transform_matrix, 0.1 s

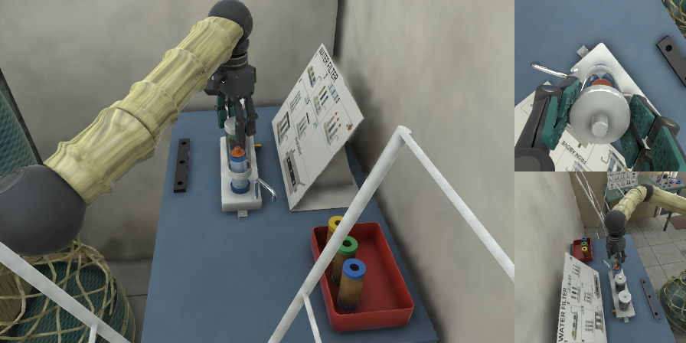R 736 62 225, 0 1 -100, -69 73 1, 56. Camera 870 -714 721, -9 77 -63, 100 9 -3
matrix: -0.728 -0.686 -0.003 0.736 -0.686 0.728 0.006 0.062 -0.002 0.007 -1.000 0.225; gripper: 0.056

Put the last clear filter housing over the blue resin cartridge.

matrix: -0.701 -0.713 -0.002 0.736 -0.713 0.701 0.006 0.062 -0.003 0.005 -1.000 0.204; gripper: 0.043
